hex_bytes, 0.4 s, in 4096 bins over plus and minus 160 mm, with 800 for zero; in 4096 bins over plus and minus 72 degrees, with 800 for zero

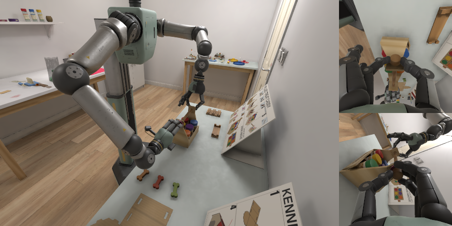R 39 430 594, 52 -2 85, 24 -95 -18, 18, tips 0 -14 143, 23 6 142, 0 22 147, -23 12 145. L 146 419 774, -13 97 -22, 87 0 -50, 18, tips 0 18 144, 23 -78 145, 0 -17 145, -23 -77 145. Base. Camera 566, 1 51 86, 100 -2 0

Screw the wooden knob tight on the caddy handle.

80C82880180C7EEBF9FB58007ED80F800800800800800800800800800800800800800800800F9F800800800800800800800800800800800800800800800
